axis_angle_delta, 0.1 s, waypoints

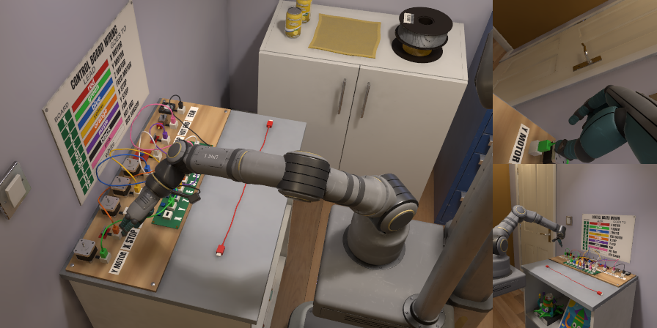R 622 145 995, 41 13 -90, 33 90 28, 15, tips 13 20 105, 13 59 106, 5 36 62. Base. Camera 193 734 1960, 17 -65 -74, -97 -25 0

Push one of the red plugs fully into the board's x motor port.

position: -2.2 -1.2 0.5; rotation: 0.54 0.62 -0.56 9.0; gripper: 1.5; thumb: 0.0 0.0 0.0; index: 0.0 0.0 0.0; middle: 0.0 0.0 0.0
base: 0.0 0.1 0.0
